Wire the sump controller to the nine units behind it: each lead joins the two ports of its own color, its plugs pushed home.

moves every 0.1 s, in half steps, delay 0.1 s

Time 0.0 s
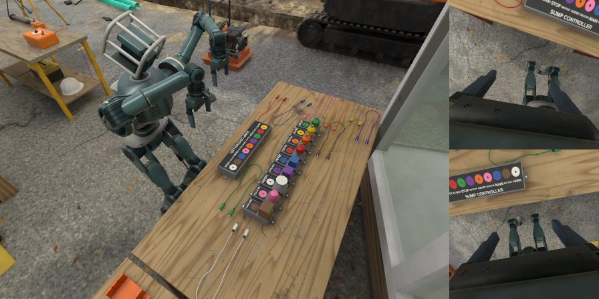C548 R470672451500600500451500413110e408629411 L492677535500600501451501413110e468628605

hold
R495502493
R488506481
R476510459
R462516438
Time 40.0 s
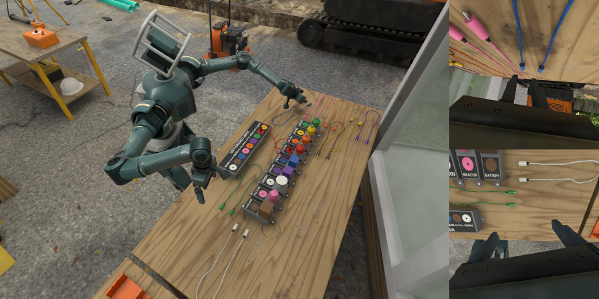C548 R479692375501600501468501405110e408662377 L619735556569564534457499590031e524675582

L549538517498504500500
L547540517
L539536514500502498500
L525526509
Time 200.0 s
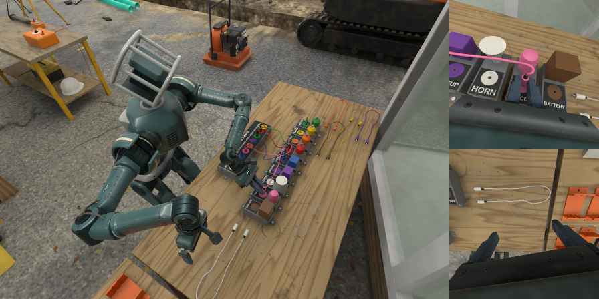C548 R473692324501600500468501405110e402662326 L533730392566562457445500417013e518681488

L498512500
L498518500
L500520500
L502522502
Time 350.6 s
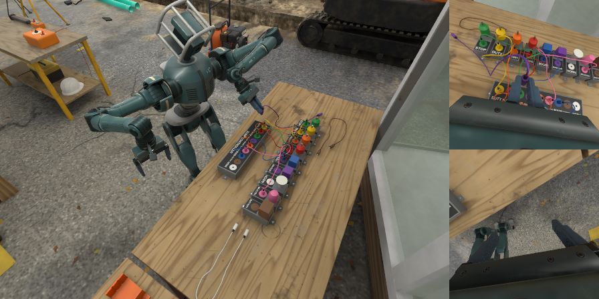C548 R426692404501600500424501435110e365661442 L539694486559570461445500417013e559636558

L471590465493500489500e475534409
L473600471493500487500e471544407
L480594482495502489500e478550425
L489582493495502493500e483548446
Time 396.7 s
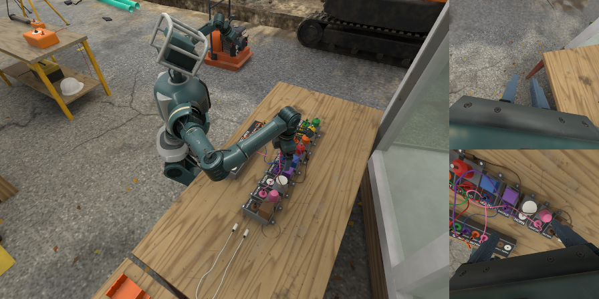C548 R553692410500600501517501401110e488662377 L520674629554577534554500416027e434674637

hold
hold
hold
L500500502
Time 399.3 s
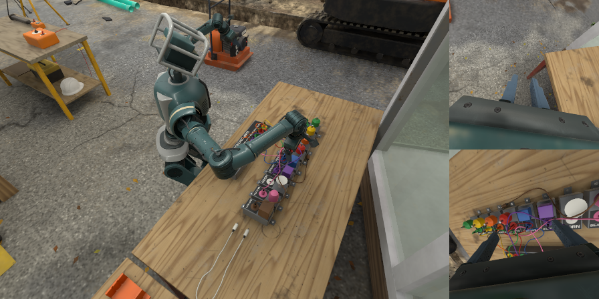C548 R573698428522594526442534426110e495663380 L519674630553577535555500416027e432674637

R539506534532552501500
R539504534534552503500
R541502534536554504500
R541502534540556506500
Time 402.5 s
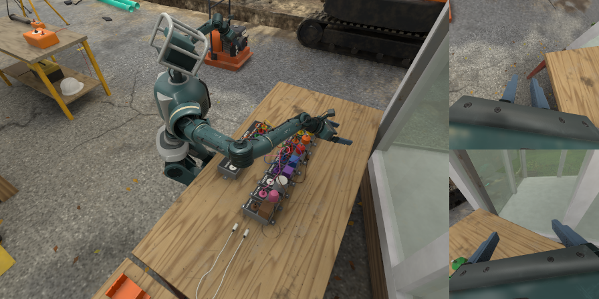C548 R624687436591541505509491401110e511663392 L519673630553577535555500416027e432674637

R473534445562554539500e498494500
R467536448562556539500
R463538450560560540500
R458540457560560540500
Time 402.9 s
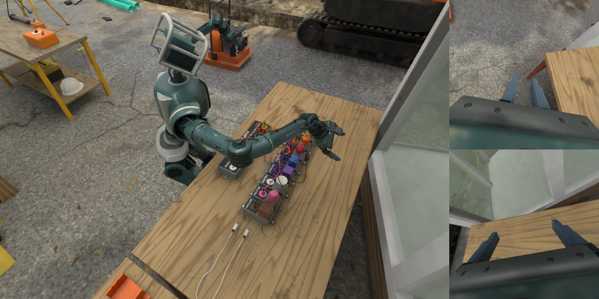C548 R617695422572569495459537417110e510663391 L519673630553577535555500416027e432674637

R455534467556558538500
R452528475552554538500
R451520485548550537500
R452516493545544535500
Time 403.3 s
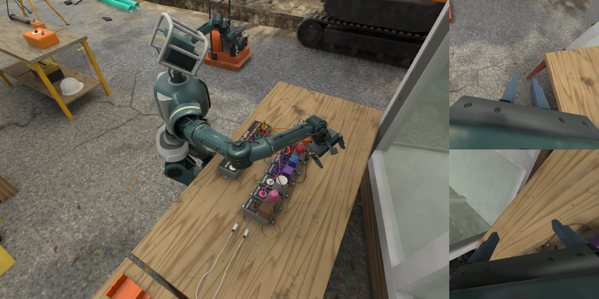C548 R607702416548588503420545462110e510664391 L519673630553577535555500416027e432674637

R456510499541540532500
R460504502537536532500
R463498504533530530500
R467494507529526527500
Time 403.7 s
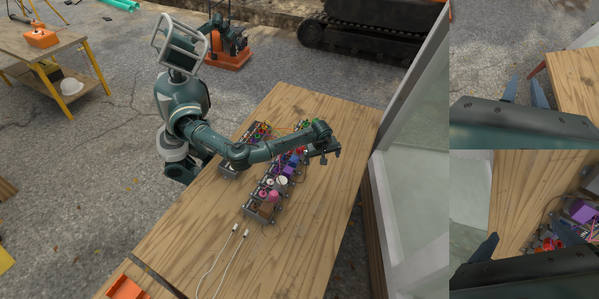C548 R598704416528594519404529500110e510665390 L519673630553577535555500416027e432674637

R471492507526522523500
R475492507522518520500
R477492506520516518500
R481492504516512516500
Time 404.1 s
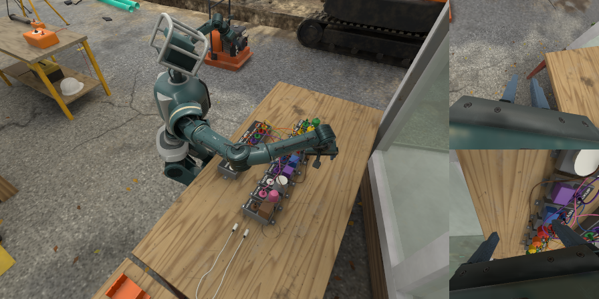C548 R592702417517593534402511519110e510666390 L519673630553577535555500416027e432674637

R486494503511508511500
R492494503507506509500
R494496503506504505500
hold
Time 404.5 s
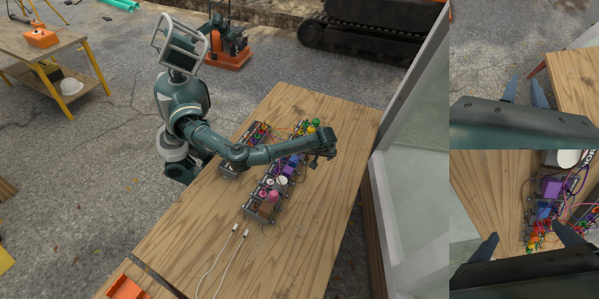C548 R589700418511591540403501525110e510666390 L519673630553577535555500416027e432674637

hold
R500502498500500502460
R500512496500500504460
R501524494502500504460
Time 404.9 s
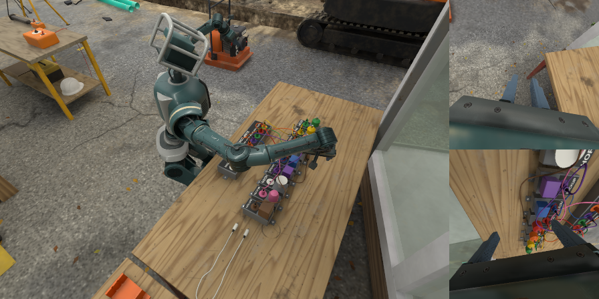C548 R589701418511591541403500526108e509666390 L519673630553577535555500416027e432674637

R499544488503500508460
R500562482503500512460
R500578480503500514460
R498584478504500517460
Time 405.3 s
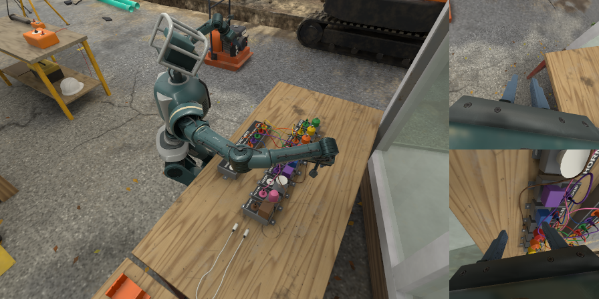C548 R589712415504590543404492526067e511669391 L519673630553577535555500416027e432674637

R498580478504500517461
R500570480503500514500e529524531
R499552486501500510500e521518526
R499532492501500506500e514514516
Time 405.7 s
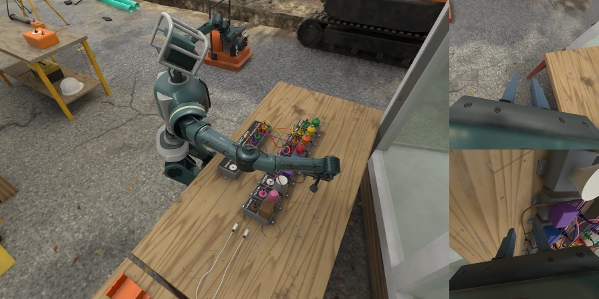C548 R589727411494589545405481525036e517676396 L519673630553577535555500416027e432673637

R498516496e506508505
Re502502502
hold
hold
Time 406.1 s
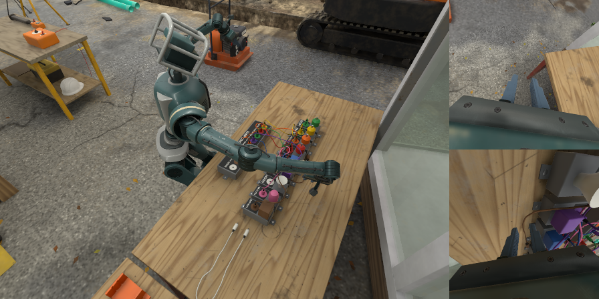C548 R588731410492589546406478525024e519678399 L519674630553577535555500416027e432674637

R499516508
R496536518
R493554527500502498500
R491560531
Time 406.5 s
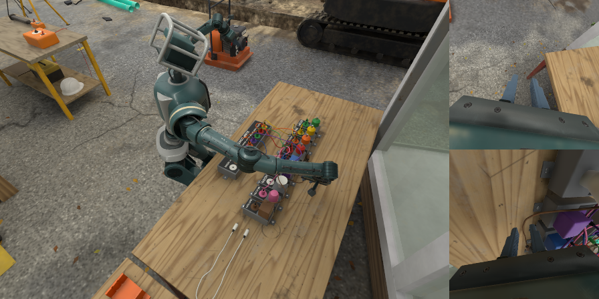C548 R588736412492589545406479525024e519679398 L519673630553577535555500416027e432674637

R493548527
R496528518
R499512510
hold
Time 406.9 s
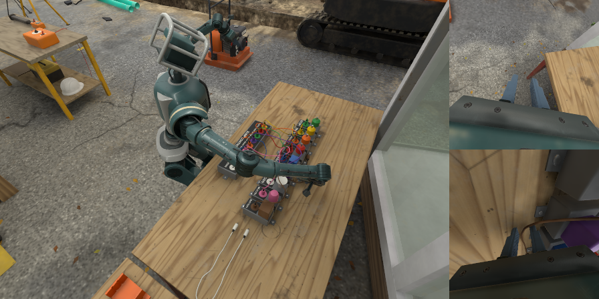C548 R587745417493589546406479526024e517683396 L519674630553577535555500416027e432674637

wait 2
R500502500
R498506500500498500500
R498508500
R500500500500500500500
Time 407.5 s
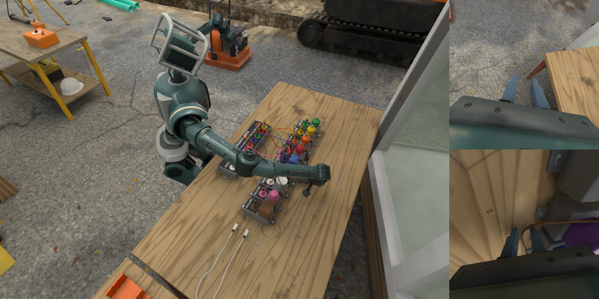C548 R587745417493589546405480525024e517684396 L519673630553577535555500416027e432674637

hold
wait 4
R498500500500500500476
hold
hold
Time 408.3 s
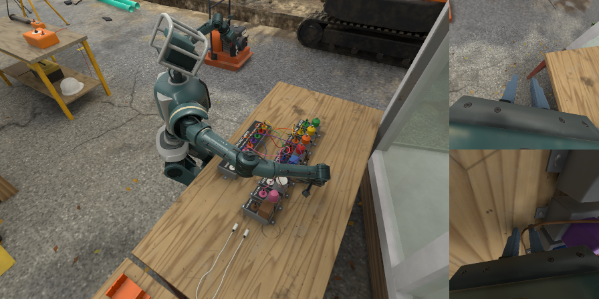C548 R586745417493589546406480526015e516684396 L519674630553577535555500416027e432674637

hold
hold
hold
hold
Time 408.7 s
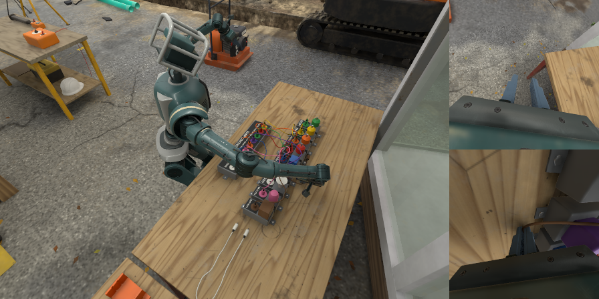C548 R586745417493589546406480526003e516683396 L519673630553577535555500416027e432674637

hold
R504496496500502500500
R511494489498506498500
R522496478497514492500
R533500469495524487500
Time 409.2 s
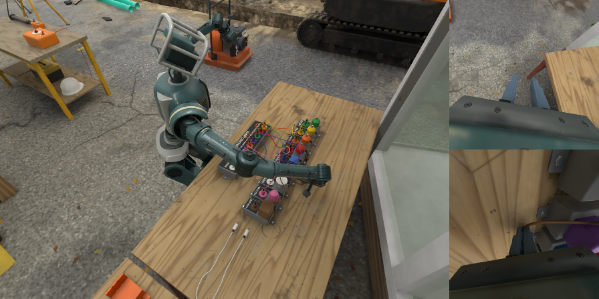C548 R588745416496589545406481529003e517683396 L519674630553577535555500416027e432674637

R536504461495530485500
R533506457493530485500
R517506450493526487500
R502504444495520491500
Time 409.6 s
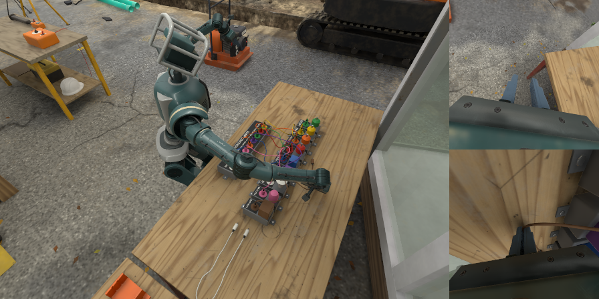C548 R595745407514590541413492548003e514683393 L519673630553577535555500416027e432674637

R490502437495516493500
R486500438495514493500
R487500448497512494500
R490500465498508496500
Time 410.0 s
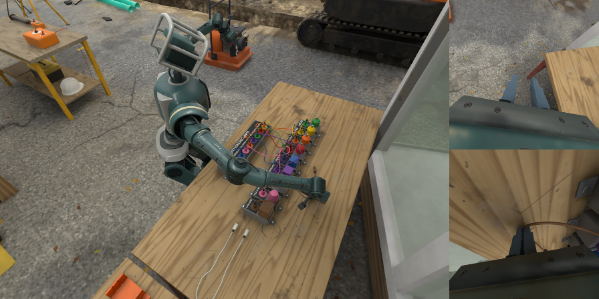C548 R593746394524591535419498559003e508683388 L519673630553577535555500416027e432674637

R496500481
hold
hold
hold
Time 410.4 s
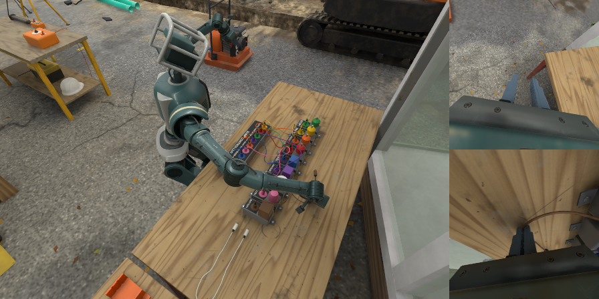C548 R592746391526590534421500561003e506683386 L519674630553577535555500416027e432674637

hold
hold
hold
hold
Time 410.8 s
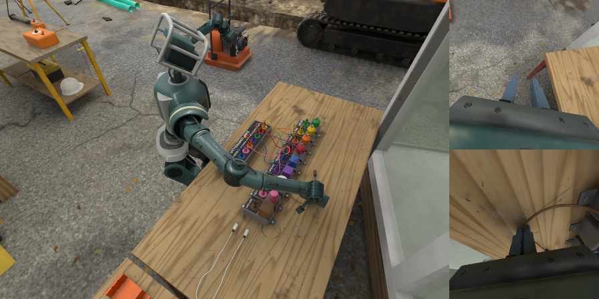C548 R592746391526591534421500561003e506683386 L519674630553577535555500416027e432674637

hold
hold
hold
hold
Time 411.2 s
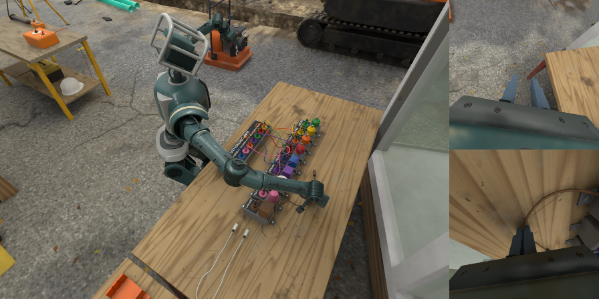C548 R592746391526591534421500561003e506683386 L519673630553577535555500416027e432674637

R498500500500500500528
hold
hold
hold
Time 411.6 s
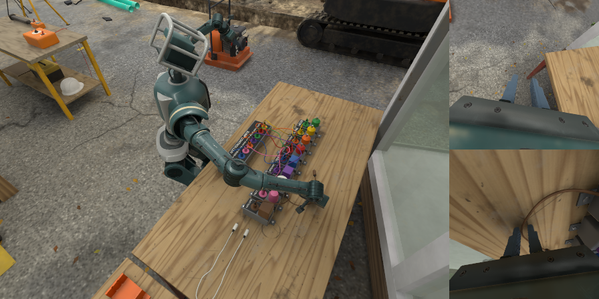C548 R592746391526591534421500561021e505683385 L519673630553577535555500416027e432674637

hold
hold
R500492498
R498478496500500498500
R497454494501498494500
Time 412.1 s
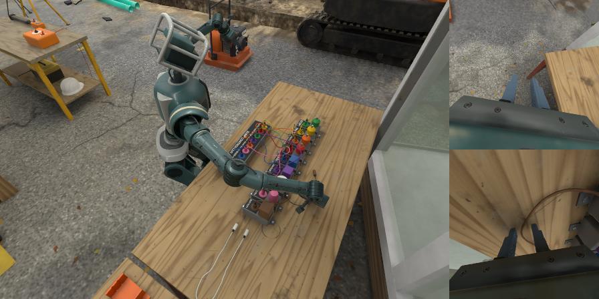C548 R592746391525591534421500561031e505683385 L519673630553577535555500416027e432674637

R493428491503494488500e472472477
R494410499506490483500
R499402514510486477500
R508418539514482477500
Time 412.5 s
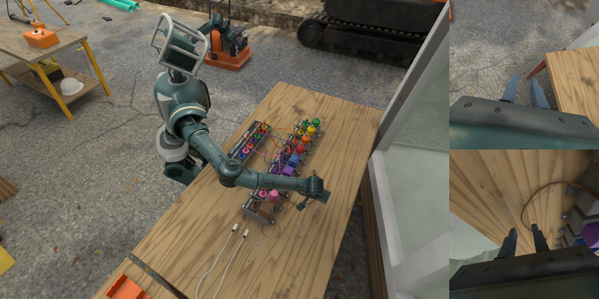C548 R591731390532587537418505558031e500678381 L519674630553577535555500416027e432674637

R517450568522478480500
R523494589528480487500
R525534593529484495500
R522558581526488501500
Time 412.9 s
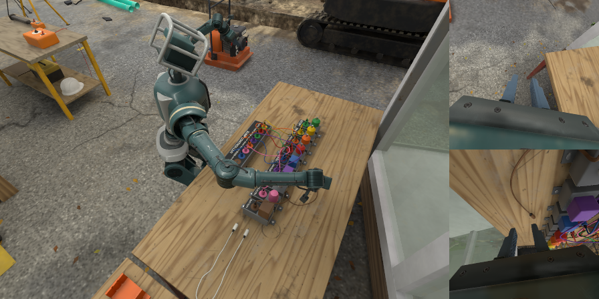C548 R594720403537575554412510547031e499678381 L519674630553577535555500416027e432674637

R516566562524492502500
R510556539516496504500
R506538521508500503500
R503520510504502500500
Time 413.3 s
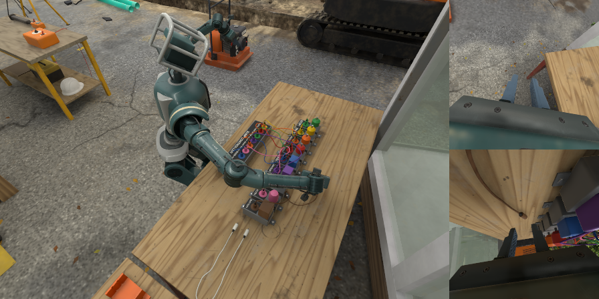C548 R598732416532566568409501542031e506685386 L519673630553577535555500416027e432674637

hold
hold
hold
R507512515500494500507
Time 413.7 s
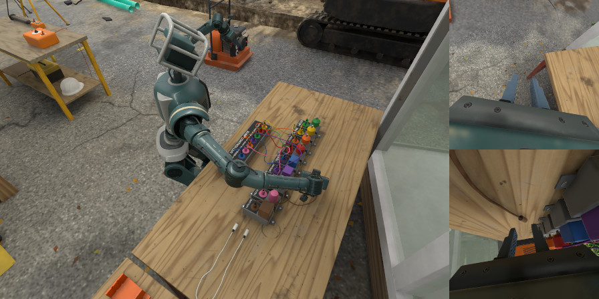C548 R598735418532564569409500542031e507686387 L519673630553577535555500416027e432674637

R515524532500488500500
R523538551500486500500
R527546555500486500500
R520540544500488500500
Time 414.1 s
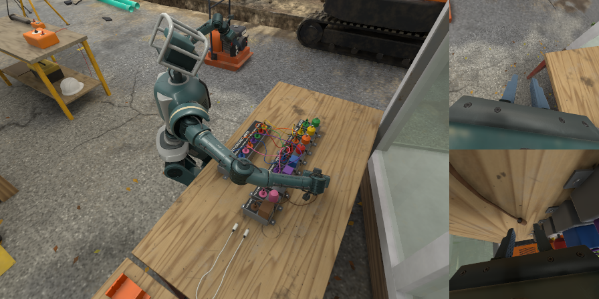C548 R601740424528564571407500536038e512689393 L519674630553577535555500416027e432674637

R511528525
R503512508500500500500
R500504502
hold
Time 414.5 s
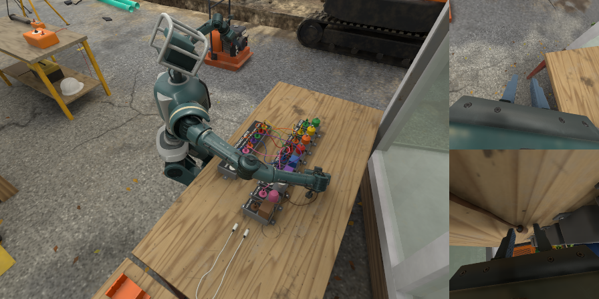C548 R604745430524564573405500531038e518693400 L519673630553577535555500416027e432674637

hold
R500506502
R502512504
R502516504
R502502502
hold
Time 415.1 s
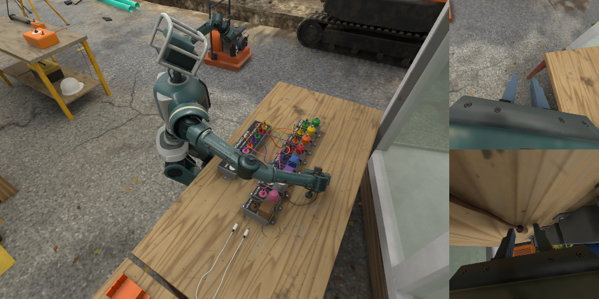C548 R604745430524564573405500531038e518694400 L518673630553577535555500416027e432674637

hold
hold
hold
hold
R500488502
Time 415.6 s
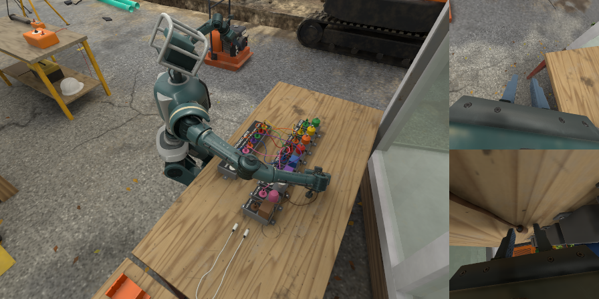C548 R604745430524564573405500531038e518693400 L519673630553577535555500416027e432674637

R499474494
R491464467
R482462442
R478472437
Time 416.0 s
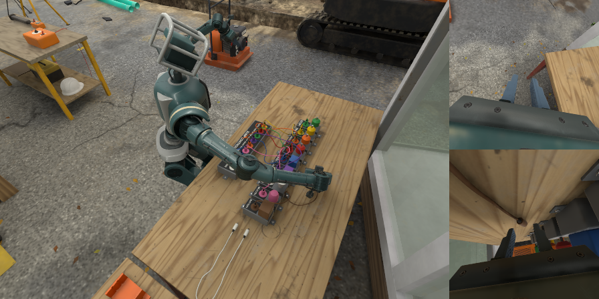C548 R603740426524564573405500531038e517691398 L519674630553577535555500416027e432674637

R483482452
R491490475
R497496492
hold
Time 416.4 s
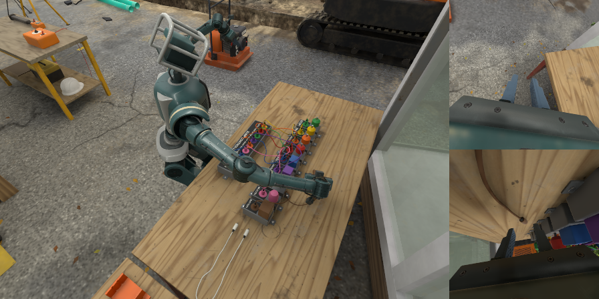C548 R599736417524564573405500531038e514689394 L519673630553577535555500416027e432674637

hold
R509520513500500500493
R515538528
R518546540
R518542540
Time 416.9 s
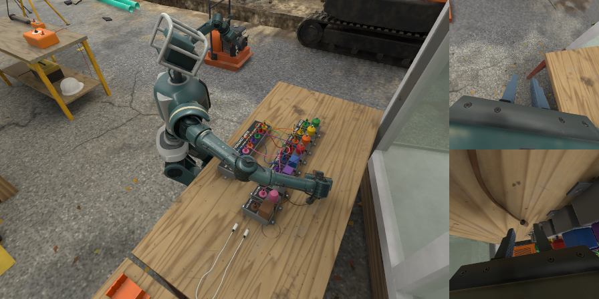C548 R601740420524564573405500531038e516691397 L519673630553577535555500416027e432674637

R512528535
R505512531
R503512528
R504518524
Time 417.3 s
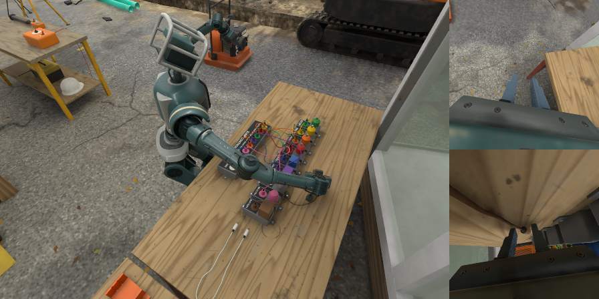C548 R604745426525564572405500532031e518694400 L519673630553577535555500416027e432674637

R504518521
hold
R504518521
hold
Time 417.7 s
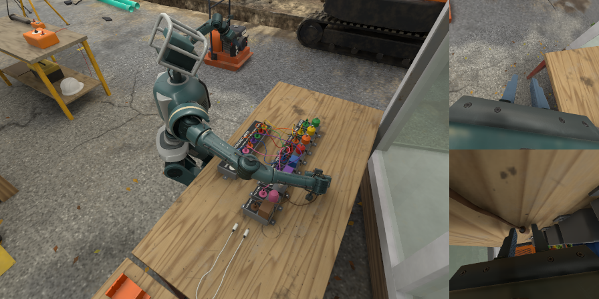C548 R604745427524564573405500532031e518694400 L518673630553577535555500416027e432674637

R504516521
R502506518
R501492512
R493474487e493482485
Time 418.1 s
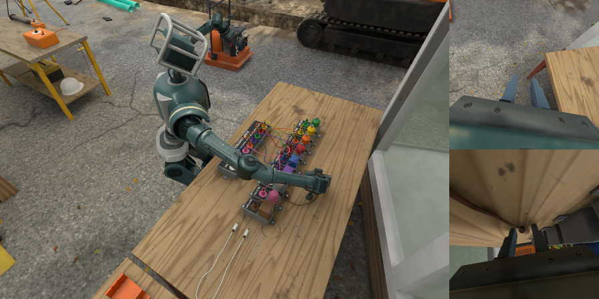C548 R604745428524565572405500532031e518694400 L518673630553577535555500416027e432674637

R485458454500500500500e485474474
R479464448e486482476
R484480458e488490483
R492490477
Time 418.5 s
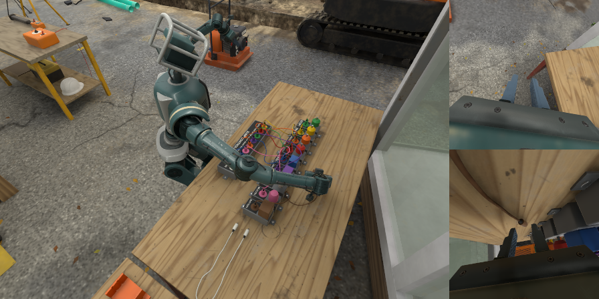C548 R601739422524565573405500531031e516690396 L518673630553577535555500416027e432674637

hold
R500498500
hold
hold
hold
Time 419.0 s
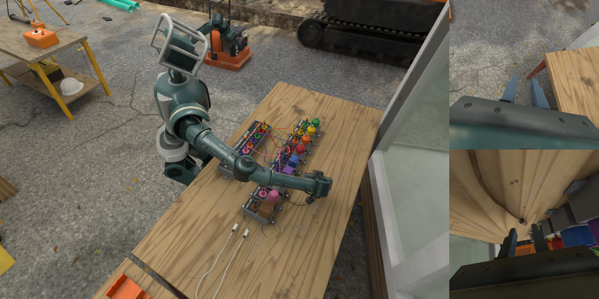C548 R600738419523565573405500531031e515690395 L519673630553577535555500416027e432674637

R505506515
R511514529
R516524542502500500500
R517532546
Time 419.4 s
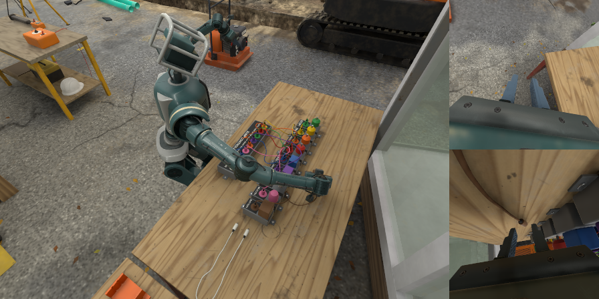C548 R601740423523564573405500531031e516690396 L519673630553577535555500416027e432674637

R513530533
R506520517
R503510506
hold
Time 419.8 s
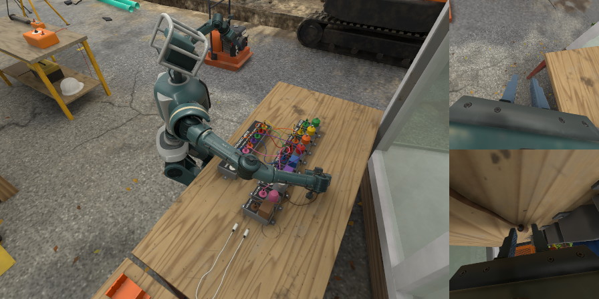C548 R604745429523564573405499531031e518693400 L519673630553577535555500416027e432674637

hold
hold
R500500500500500500469
hold
hold
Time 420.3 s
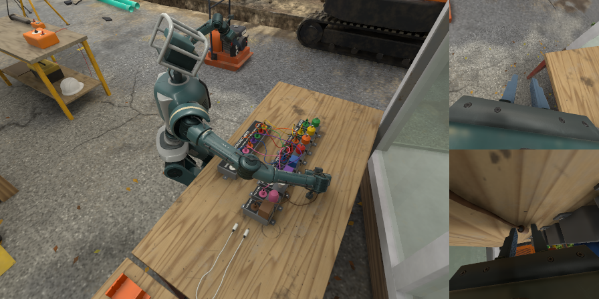C548 R604745429523564573405499531024e519694401 L519673630553577535555500416027e432674637

hold
hold
hold
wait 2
R500486500498500500500
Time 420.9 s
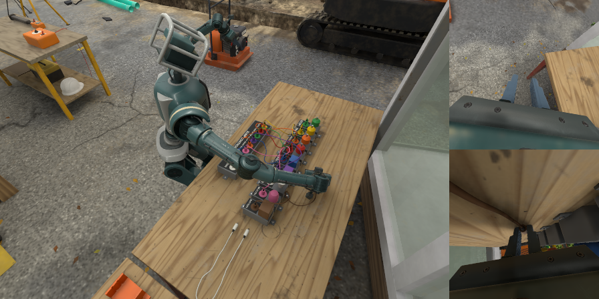C548 R604745429523564573405499531014e519694401 L519673630553577535555500416027e432674637

R500470498496498498500
R499444494493494493500
R497422490489488491500
R498400484483484488500e490442483
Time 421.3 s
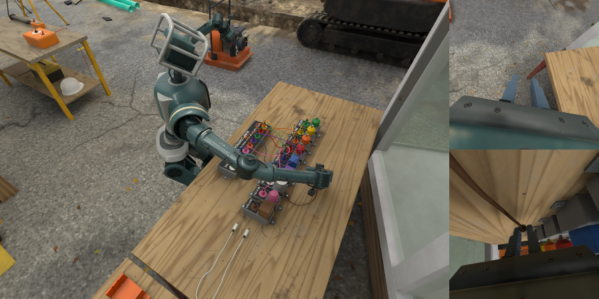C548 R604737428523566571404504528014e517690398 L519673630553577535555500416027e432674637

R496388479479482486500
R493382475476482483500
R489384475474482481500
R485384474474482481500
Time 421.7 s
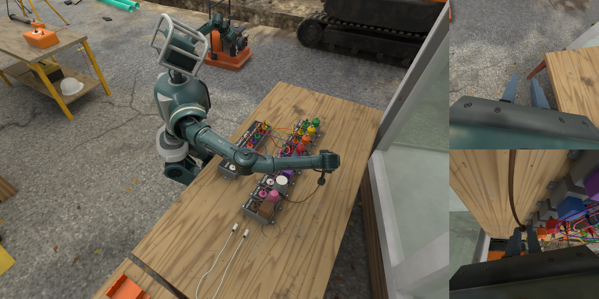C548 R602712424523575562403519513014e515678394 L519673630553577535555500416027e432674637

R480384476474484481500
R478384476474484481500e483446492
R476386475474486481500e484446494
R480398480476488483500e490454501
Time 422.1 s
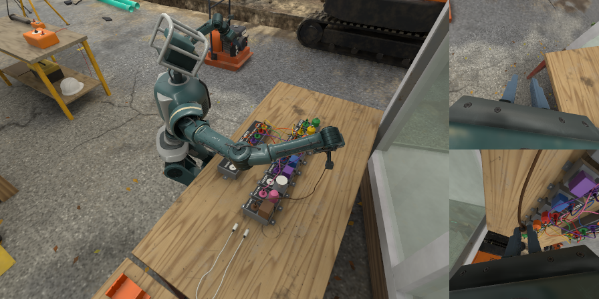C548 R598690419527582551405532498014e512667392 L519673630553577535555500416027e432674637

R482414482479490486500e492462503
R487438487487492491500
R493462491492496495500
R498484496496498498500
